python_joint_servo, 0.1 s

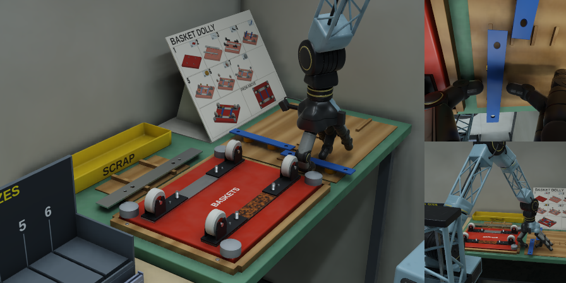R joints 18 36 -8 113 3 29 57, 608 -275 16, 0 -7 -100, 9 -99 7, 41, tips 0 -34 158, 30 117 164, 0 31 159, -30 117 164. Torso joints 468. Base. Camera -116 961 695, 60 -69 -40, -76 -65 1
arm.servo_j([0.322, 0.636, -0.144, 1.970, 0.049, 0.508, 1.003])
arm.gripper.move(0.041)
arm.move_thumb(0.000, -0.034, 0.158)
arm.move_index(0.030, 0.117, 0.164)
arm.move_middle(0.000, 0.031, 0.159)
arm.move_ring(-0.030, 0.117, 0.164)
torso.move(0.468)
base.move(0.000, 0.000, 0.000)

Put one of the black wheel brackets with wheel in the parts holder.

arm.servo_j([0.319, 0.607, -0.147, 1.970, 0.045, 0.536, 0.997])
arm.gripper.move(0.045)
arm.move_thumb(0.000, -0.035, 0.158)
arm.move_index(0.030, 0.121, 0.160)
arm.move_middle(0.000, 0.033, 0.160)
arm.move_ring(-0.030, 0.124, 0.158)
